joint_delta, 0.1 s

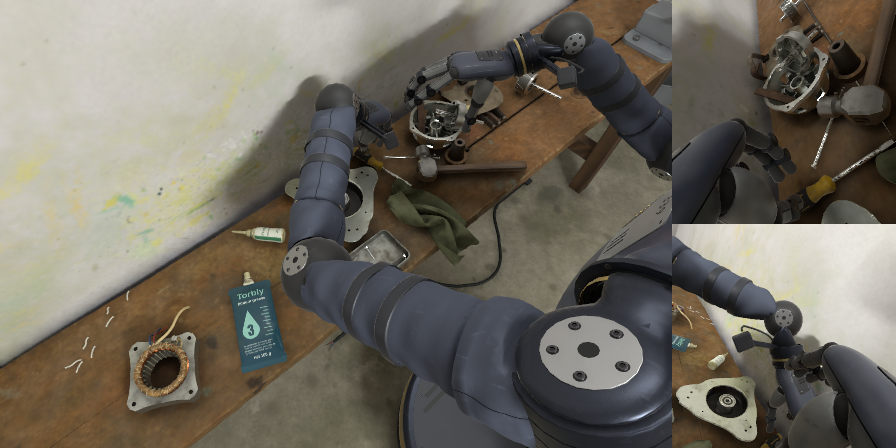R joints 12 29 -9 126 63 -66 -7, 466 -101 206, 17 47 -87, 66 60 45, 96, tips 15 -12 123, 21 106 124, 4 106 125, -13 107 122, -28 104 102. L joints 58 11 -67 66 74 -56 -40, 587 -60 57, 9 -1 -100, -16 99 -2, 19, tips 15 -30 124, 23 -65 125, 6 -65 125, -9 -40 66, -21 -39 59. Torso joints 628. Base. Camera 137 405 783, 41 -33 -85, -66 -75 -3

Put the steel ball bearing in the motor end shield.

L499499500498500502499505t500503501i500498500m500498500r500500500l500500500 B500500500
